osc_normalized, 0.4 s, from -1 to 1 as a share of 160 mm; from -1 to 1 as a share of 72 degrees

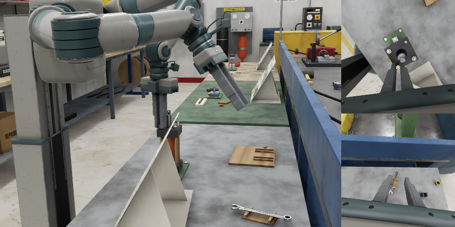R 654 -342 332, 57 -10 -82, -18 -98 0, 38. L 369 -53 190, 0 -1 -100, 92 -39 0, 12. Base. Camera 676 -1420 561, -19 95 -23, 98 19 -3

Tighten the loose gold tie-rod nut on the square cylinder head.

[0.000, 0.000, 0.000, 0.000, 0.000, 0.000, 0.40, -0.001, -0.001, -0.002, 0.006, -0.001, -0.003, 0.58, 0.000, 0.000, 0.000]
